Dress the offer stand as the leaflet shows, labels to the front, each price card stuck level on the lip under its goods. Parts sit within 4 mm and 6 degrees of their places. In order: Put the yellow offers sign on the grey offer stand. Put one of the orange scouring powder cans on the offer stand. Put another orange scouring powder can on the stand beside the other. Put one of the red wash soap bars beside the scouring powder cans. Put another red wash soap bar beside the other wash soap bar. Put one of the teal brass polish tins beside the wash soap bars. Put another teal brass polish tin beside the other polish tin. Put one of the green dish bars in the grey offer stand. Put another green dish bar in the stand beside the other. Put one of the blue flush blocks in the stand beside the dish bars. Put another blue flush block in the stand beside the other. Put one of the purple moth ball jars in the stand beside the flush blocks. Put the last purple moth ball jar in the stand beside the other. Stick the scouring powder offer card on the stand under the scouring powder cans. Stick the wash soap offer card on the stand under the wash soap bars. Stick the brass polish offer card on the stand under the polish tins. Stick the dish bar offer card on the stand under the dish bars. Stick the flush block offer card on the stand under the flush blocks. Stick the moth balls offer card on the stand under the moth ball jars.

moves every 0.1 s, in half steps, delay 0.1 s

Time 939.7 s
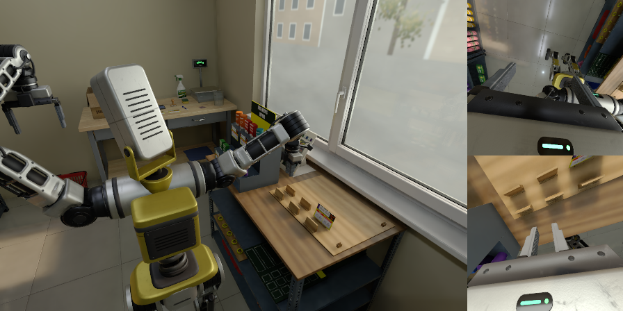C528 R569665507501600502537502407027e551578444 L347575434500600500591500542110e354555372

R564536480508422507500
R561538479506420508500
R558540478505420511500
R558540478504420512500
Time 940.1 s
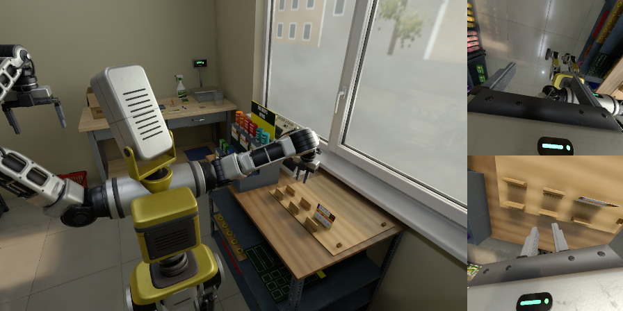C528 R583673503492599507582510443027e557590440 L347575434500600500591500542110e354555372

R560540477501420511500
R561540474500422509500
R557538476500428509500
R554536478498432510500
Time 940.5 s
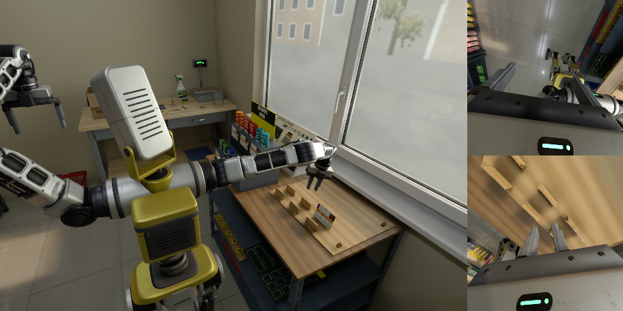C528 R596681497481598500598519498027e561604447 L347575434500600500591500542110e354555372

R544528481497444508500
R533520486498458505500
R521510492501474502500
R509500500
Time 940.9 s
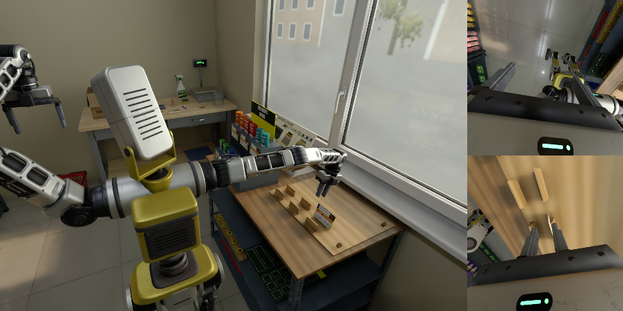C528 R606688493476596490589526538027e559617462 L347575435500600500591500542110e354555372

hold
hold
hold
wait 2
R502502499
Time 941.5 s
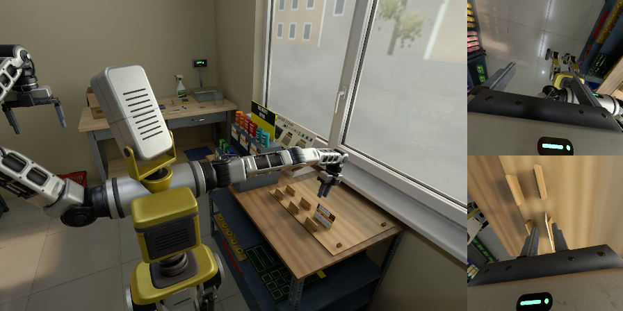C528 R607688493477597489587526542027e558619464 L347575434500600500591500542110e354555372

hold
hold
hold
R496514497
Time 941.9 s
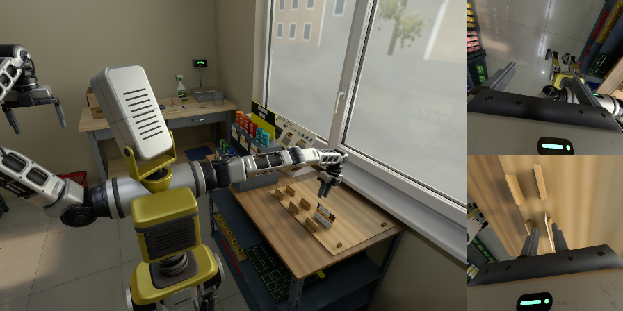C528 R607688493477597489587526542027e558619465 L347575434500600500591500542110e354555372

R494528496498500501500
R491538495
R489540496
R490538494
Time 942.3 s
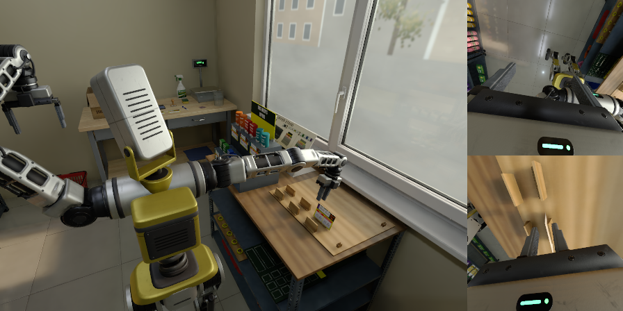C528 R606693492476596488587526542027e558620465 L347575434500600500591500542110e354555372

R494530496
R496516500
R500504500
hold
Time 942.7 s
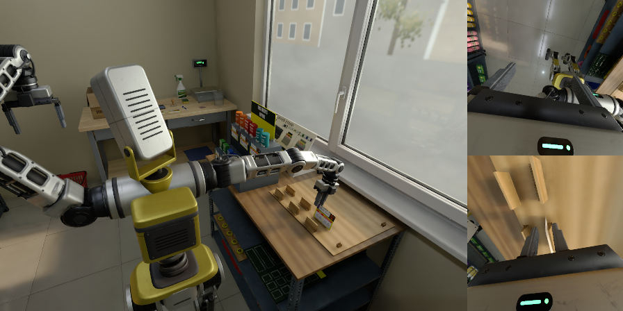C528 R604700492476596488587527542027e558621465 L347575434500600500591500542110e354555372

hold
R500500500500500500473
hold
hold
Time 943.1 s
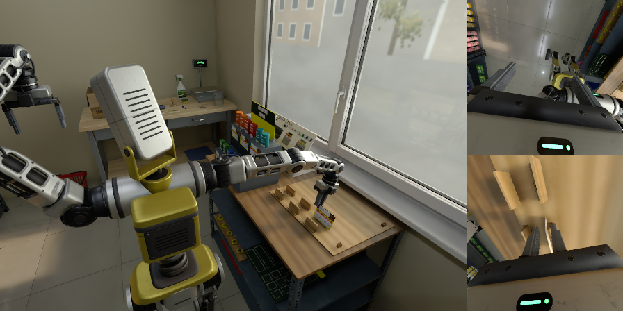C528 R604700492476596488587526542006e558621465 L347575434500600500591500542110e354555372

hold
R500498500
R503482501
R503466501
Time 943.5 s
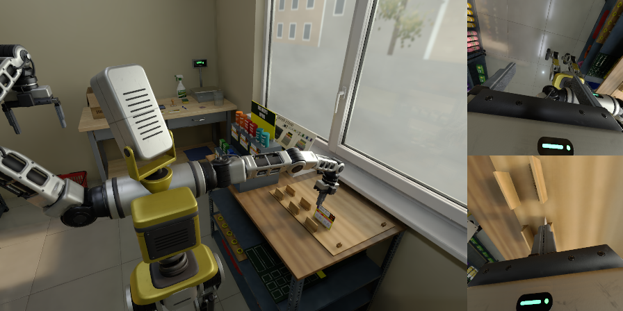C528 R604699492476596488587526542000e558621465 L347575434500600500591500542110e354555372

R496456502
R489454505
R484454508501500497500
R462466510503500496500
